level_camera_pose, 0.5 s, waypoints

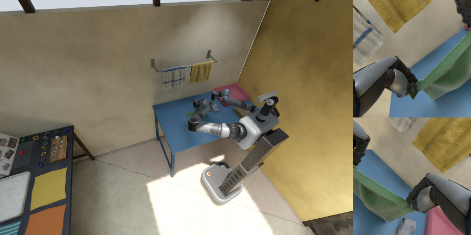R 462 1166 1313, -8 99 13, -54 -16 83, 0, tips 15 38 124, 24 49 125, 6 50 126, -13 47 121. L 279 1202 1221, -6 99 15, 39 16 -91, 0, tips 15 -36 123, 24 -52 125, 6 -51 125, -13 -47 121. Base. Camera 1469, 3 75 66, 100 -5 0
R616792578492599513446484583000t500500500i500500500m500500500r500500500 L570800555494599515539516409000t500500500i500500500m500500500r500500500 B500500500

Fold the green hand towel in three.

R620800571492599512446486583000t507540478i498477488m500486492r499500500 L574809548495599514539515409000t508460478i498528486m500514492
